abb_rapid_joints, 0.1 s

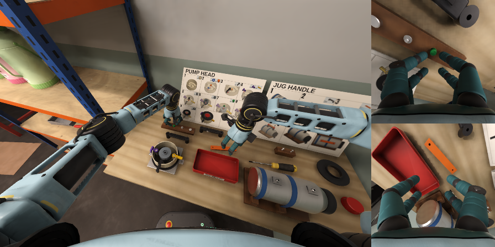R joints 93 59 -102 122 -93 81 -66, 398 -202 125, -1 0 -100, 63 -78 -1, 50, tips 19 -33 131, 19 33 131, -19 33 131, -19 -33 131. L joints 69 6 -75 46 61 -80 -37, 608 71 37, 11 3 -99, -23 97 0, 20, tips 19 18 131, 19 -18 131, -19 -18 131, -19 19 131. Torso joints 723. Base. Camera 131 -1 598, 63 0 -77, 0 -100 0
T_ROB_R: MoveAbsJ [93.3,59.0,-102.2,121.9,-93.1,81.2,-66.0], vmax, fine, tool0;
T_ROB_R: g_MoveTo 49.6;
T_ROB_R: Set_thumb [18.5,-32.6,131.2];
T_ROB_R: Set_index [18.6,33.2,131.0];
T_ROB_R: Set_middle [-18.6,32.8,131.0];
T_ROB_R: Set_ring [-18.6,-32.8,130.9];
T_ROB_L: MoveAbsJ [68.9,5.6,-75.3,46.2,60.8,-80.0,-36.6], vmax, fine, tool0;
T_ROB_L: g_MoveTo 20.3;
T_ROB_L: Set_thumb [18.7,18.4,130.9];
T_ROB_L: Set_index [18.6,-18.0,130.9];
T_ROB_L: Set_middle [-18.6,-17.9,130.9];
T_ROB_L: Set_ring [-18.6,18.7,130.6];
Set_torso [723.3];
Set_base [0.0,0.0,0.0];

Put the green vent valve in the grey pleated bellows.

T_ROB_R: g_MoveTo 49.9;
T_ROB_R: Set_thumb [18.5,-33.1,130.3];
T_ROB_R: Set_index [18.6,33.0,130.5];
T_ROB_R: Set_middle [-18.6,33.4,130.7];
T_ROB_R: Set_ring [-18.6,-32.9,130.9];
T_ROB_L: MoveAbsJ [68.3,5.3,-75.5,45.5,60.3,-78.9,-36.7], vmax, fine, tool0;
T_ROB_L: g_MoveTo 20.4;
T_ROB_L: Set_index [18.6,-18.1,131.1];
T_ROB_L: Set_middle [-18.6,-18.2,131.0];
T_ROB_L: Set_ring [-18.6,19.1,130.7];
Set_base [0.0,0.1,0.0];
